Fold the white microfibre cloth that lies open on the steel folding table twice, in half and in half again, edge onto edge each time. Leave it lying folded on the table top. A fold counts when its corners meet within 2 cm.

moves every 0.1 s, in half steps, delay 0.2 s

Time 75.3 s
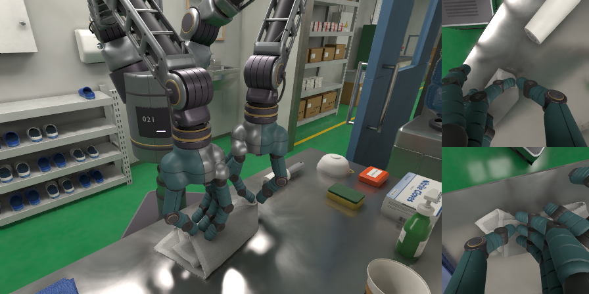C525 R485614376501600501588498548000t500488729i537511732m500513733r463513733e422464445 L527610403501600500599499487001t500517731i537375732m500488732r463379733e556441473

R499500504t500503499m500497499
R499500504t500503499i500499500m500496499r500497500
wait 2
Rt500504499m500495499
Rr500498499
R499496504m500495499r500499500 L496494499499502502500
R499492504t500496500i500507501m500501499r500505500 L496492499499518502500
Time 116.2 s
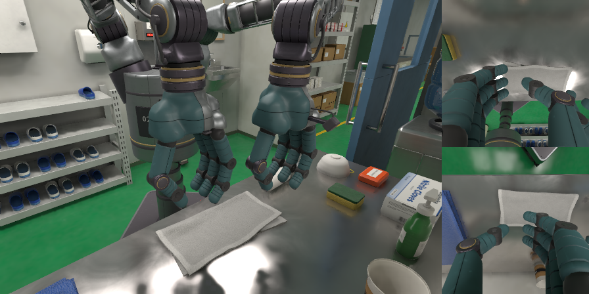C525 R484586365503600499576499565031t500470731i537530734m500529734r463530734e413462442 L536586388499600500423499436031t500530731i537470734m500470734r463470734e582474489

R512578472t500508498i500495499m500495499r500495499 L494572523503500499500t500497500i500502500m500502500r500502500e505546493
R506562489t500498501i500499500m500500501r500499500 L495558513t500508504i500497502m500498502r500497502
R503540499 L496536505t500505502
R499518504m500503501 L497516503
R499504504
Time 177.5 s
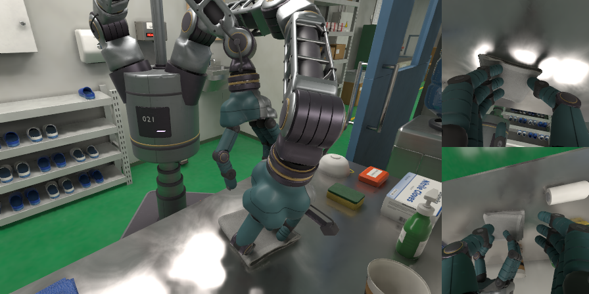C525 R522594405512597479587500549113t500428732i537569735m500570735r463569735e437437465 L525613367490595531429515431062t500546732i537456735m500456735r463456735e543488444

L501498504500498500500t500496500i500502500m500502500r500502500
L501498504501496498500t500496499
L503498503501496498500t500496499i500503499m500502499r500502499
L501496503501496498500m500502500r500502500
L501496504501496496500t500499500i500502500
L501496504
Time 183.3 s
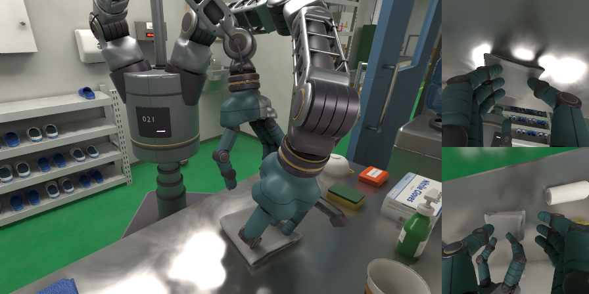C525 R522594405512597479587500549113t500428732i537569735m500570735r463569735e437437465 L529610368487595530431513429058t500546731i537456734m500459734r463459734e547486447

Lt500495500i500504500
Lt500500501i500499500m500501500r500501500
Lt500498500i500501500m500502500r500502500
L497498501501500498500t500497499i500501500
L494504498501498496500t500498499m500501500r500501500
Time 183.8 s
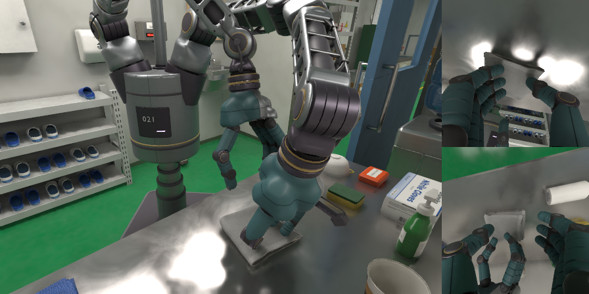C525 R522594405512597479587500549113t500428732i537569735m500570735r463569735e437437465 L528610368487595530433513427053t500543732i537459734m500462734r463462734e547486447

L491508495502498494500t500501500m500498500r500498500
L494508498502498494500i500499500m500497500r500497500
L496508501502500494500m500497500r500497500
L499506504
L499502504t500505501i500497501m500497500r500497500
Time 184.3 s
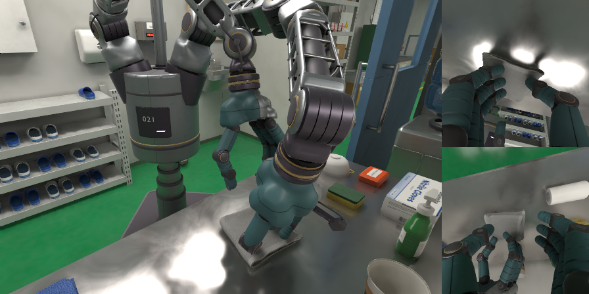C525 R522594405512597479587500549113t500428732i537569735m500570735r463569735e437437465 L528612367489594531434517426051t500541731i537460734m500462734r463462734e544488444

L502500505500502500500
L504500506500504500500t500508501i500495501m500496500r500496500
L504500506500504500500t500509501i500494500m500497500r500497500
L504500506499504502500t500509501i500494500m500497500r500497500
L504500506499504502500t500510501i500493500m500497500r500497500
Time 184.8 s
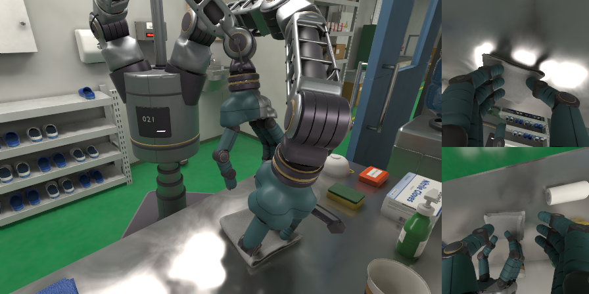C525 R522594405512597479587500549113t500428732i537569735m500570735r463569735e437437465 L528613367491594531433517428058t500544731i537458735m500457735r463457735e543489444

L504500506t500510501i500493500m500497500r500497500
L502500505500504500500t500511501i500493500m500496500r500496500
L502500507499504504500t500511501i500493500m500496500r500496500
L502498507497502508500t500512501i500494500m500496500r500496500
L504494508496502511500t500511500i500493500m500495500r500495500
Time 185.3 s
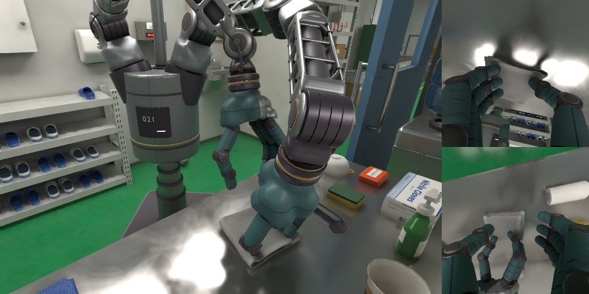C525 R522594405512597479587500549113t500428732i537569735m500570735r463569735e437437465 L529613368490595531430516430069t500551732i537450734m500453735r463453735e544488445

L502490505495502515500t500510500i500494500
L501488504492502516500t500510500i500493500m500495500r500495500
L502488505493502514500m500496500r500496500
L501486504493502513500t500499500i500494500m500495500r500495500
L501486504498502506500t500495500
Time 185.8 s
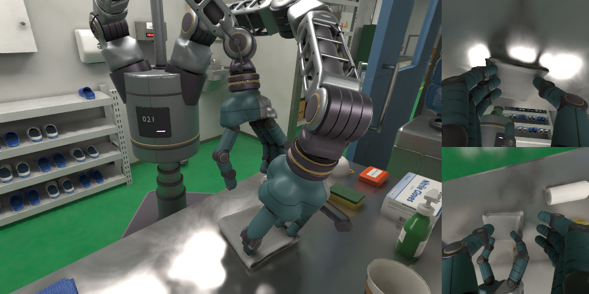C525 R522594405512597479587500549113t500428732i537569735m500570735r463569735e437437465 L530612368481594527427505431088t500564732i537442734m500447735r463447735e551488449

L501484504t500497500i500495501m500496500r500496500
L499482504501500498500t500498500m500497500r500497500
L506480506502502501500t500503500i500497500m500494500r500494500e497512497
L517482512504508508500t500508500i500496500m500491500r500491500e498530495
L527486518506512513500
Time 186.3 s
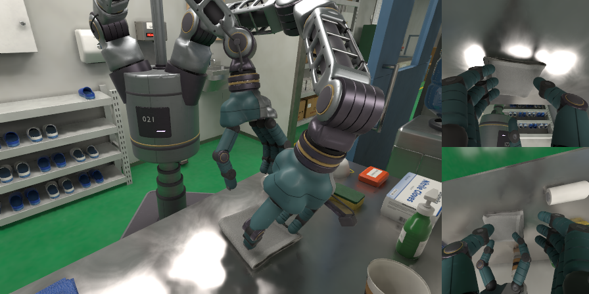C525 R522594405512597479587500549113t500428732i537569735m500570735r463569735e437437465 L531609369477594525426500432093t500563732i537436735m500442735r463441735e554486452

L529490519505512515500
L527488518505512517500
L529488521507514517500
L527488520507514515500m500499500r500499500
L527488518506514513500
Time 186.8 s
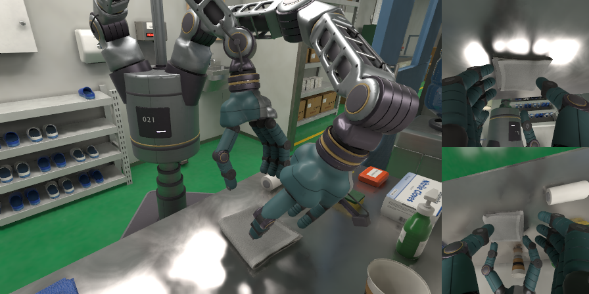C525 R522594405512597479587500549113t500428732i537569735m500570735r463569735e437437466 L537605372469590531420493440109t500570732i537432735m500433735r463433735e555492452

L524490517507512511500
L512494513504508506500
hold
hold
L496496505501500498500
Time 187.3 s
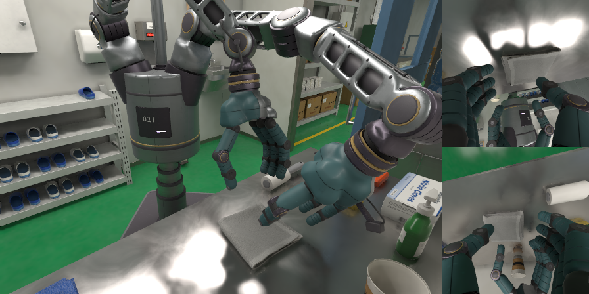C525 R522594405512597479587500549113t500428732i537569735m500570735r463569735e437437466 L544603376462584538416485448109t500570732i537432735m500433734r463432734e550501449

hold
hold
hold
L496494505
hold
hold
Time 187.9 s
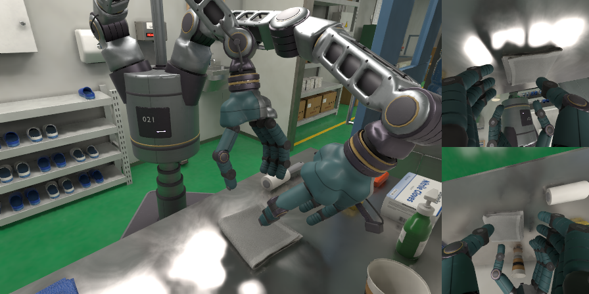C525 R522594405512597479587500549113t500428732i537569735m500570735r463569735e437437465 L544603376463584539415486448109t500570732i537432735m500433734r463432734e550501448

hold
R492490506 L499484508
R485482507 L502470513498500499500
R477470511 L504452518497500497500
R471464515 L506440524497498497500e532458529
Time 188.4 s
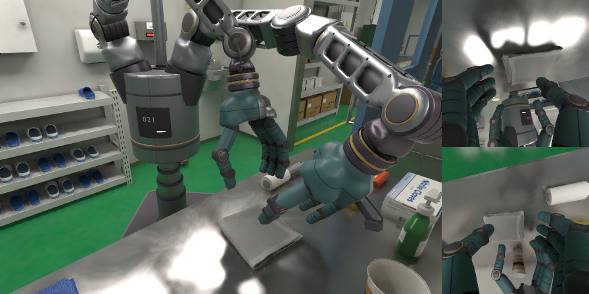C525 R521592406512597479587500549113t500428732i537569735m500570735r463569735e436435466 L544601377463584539415486449109t500570732i537432735m500433734r463432734e552498450

R467456516 L508430526497498497500e534452536
R462454518 L513422530497498497500e533444539
R460454518 L513418530497500497500e526444535
R460454518 L511418529496500499500
R462454516 L511422529496498499500
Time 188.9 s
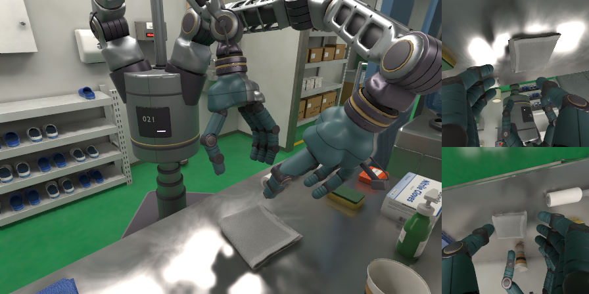C525 R513583409512597478587500549113t500428732i537569735m500570735r463569735e429426469 L547585383467587536415489448109t500570732i537432735m500433734r463432734e561483459

R464458517 L511428527498498499500
R471464515 L509438522499500497500
R477470511 L507450517e504484514
R485482507 L502470511e501502503
hold
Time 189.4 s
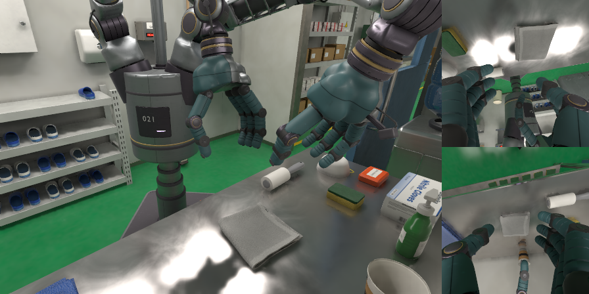C525 R504572413512597478587500549113t500428732i537569735m500570735r463569735e418415474 L550566390470590532415490448109t500570732i537432735m500433734r463432734e568464472

hold
hold
L497494503500500500500
hold
R497494503
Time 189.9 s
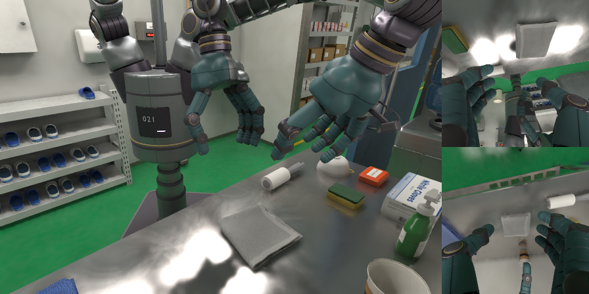C525 R503571413512597479587500549113t500428732i537569735m500570735r463569735e418415474 L550565390469589533415490448109t500570732i537432735m500433734r463432734e568464472

L499496502
hold
hold
hold
R497494503
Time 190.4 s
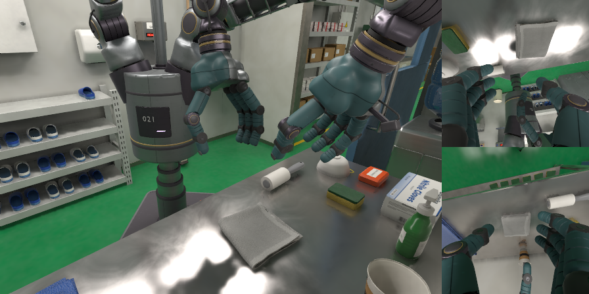C525 R503571413512597479587500549113t500428732i537569735m500570735r463569735e418414474 L551565390469589533415490448109t500570732i537432735m500433734r463432734e568464472

hold
hold
hold
hold
hold
hold
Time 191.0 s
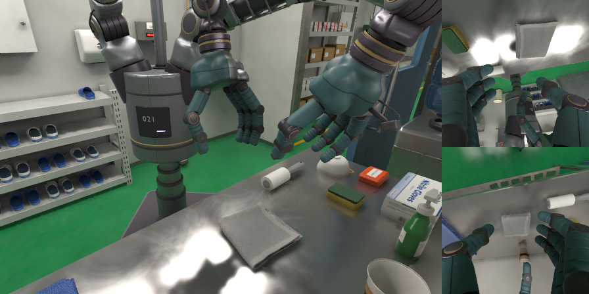C525 R503571414512597479587500549113t500428732i537569735m500570735r463569735e418414474 L550565390469589533415490448109t500570732i537432735m500433734r463432734e568464472

hold
hold
hold
hold
hold
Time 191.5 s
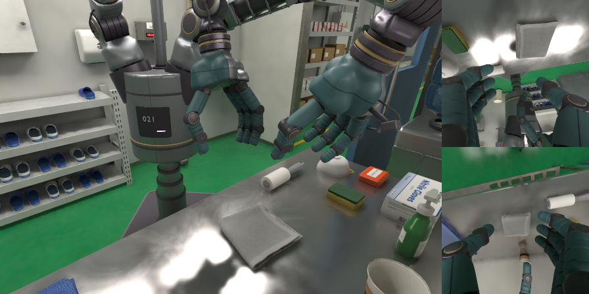C525 R503571414512597479587500549113t500428732i537569735m500570735r463569735e418414474 L551565390469589533415490448109t500570732i537432735m500433734r463432734e568464472

done
